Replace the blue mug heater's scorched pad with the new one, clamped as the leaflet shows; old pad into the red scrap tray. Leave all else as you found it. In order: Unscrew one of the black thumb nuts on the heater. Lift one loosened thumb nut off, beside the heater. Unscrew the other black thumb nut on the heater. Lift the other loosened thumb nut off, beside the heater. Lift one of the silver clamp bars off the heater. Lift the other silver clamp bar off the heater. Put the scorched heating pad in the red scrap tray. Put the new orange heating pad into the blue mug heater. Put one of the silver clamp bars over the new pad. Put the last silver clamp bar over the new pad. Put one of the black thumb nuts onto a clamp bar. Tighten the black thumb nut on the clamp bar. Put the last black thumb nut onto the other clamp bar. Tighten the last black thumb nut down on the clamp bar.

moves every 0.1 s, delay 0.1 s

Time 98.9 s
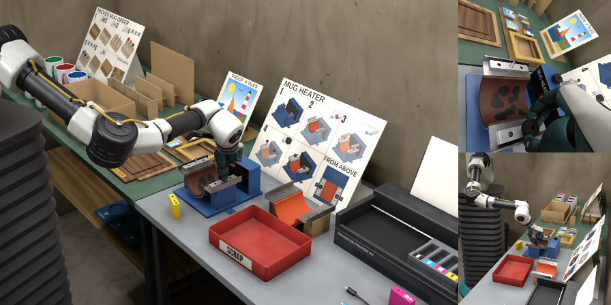C528 R497706606501600499497501600019t514531623i524566625m506564624r489543556l478542551e436640534

R497499500500455500500
R497499501500457500500
R496499500499464501500
R496499500499470501500
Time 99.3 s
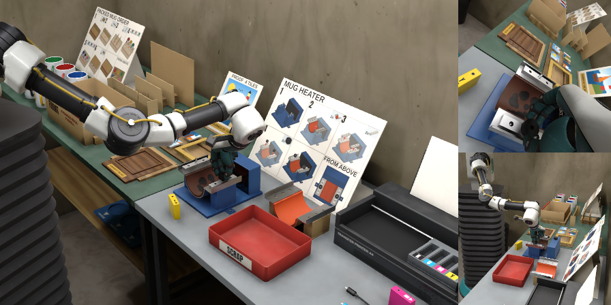C528 R497706606501600501442500581019t515531623i524565625m506563624r490543556l478542550e439646556

R497499499499472500500
R496497499499477500500
R495495499498487500500
R496495499
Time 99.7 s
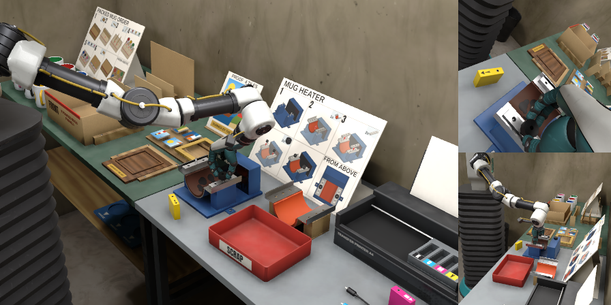C528 R497705607500600501418499557019t515530624i524565625m506563624r490543556l478542550e443641577

R496496498t504519494i498491497m499496498
hold
hold
hold
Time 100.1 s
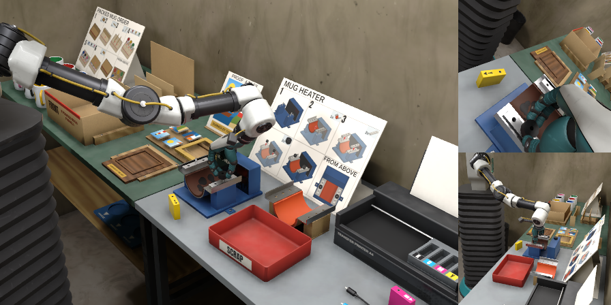C528 R496705607500600500417500555019t515530624i523565625m505562624r490543556l478542550e443640578

R497493498500508499500
R497489499500515499500
R498487499500519500500
R500488503500520500500
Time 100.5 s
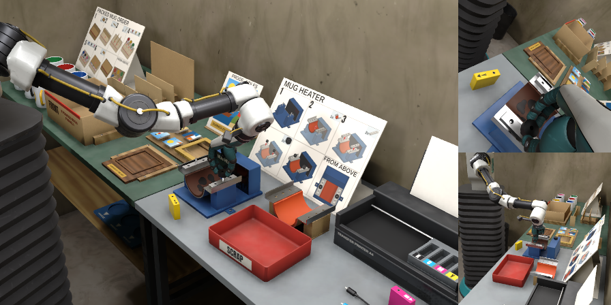C528 R496703607500600500424500565019t515530624i523565625m505563624r490543556l478542550e442643571

R505492511500520500500
R509496519500519500500
R513498523500519500500t501514496i499490497m501497499
R514498524500519500500t501512497i499491498m501498500
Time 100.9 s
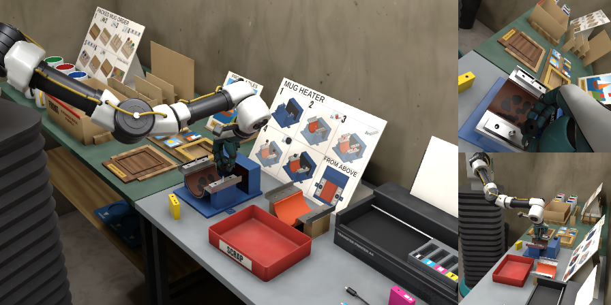C528 R499701612500600500444500583019t516531624i523566625m505563624r490543556l478542550e442644566

R513498524500519499500
R512498523500519499500t502514496i499490497m500496499
R512498522500519499500t502516495i499489497m500494498
R512498523501519499500t502517494i499488496
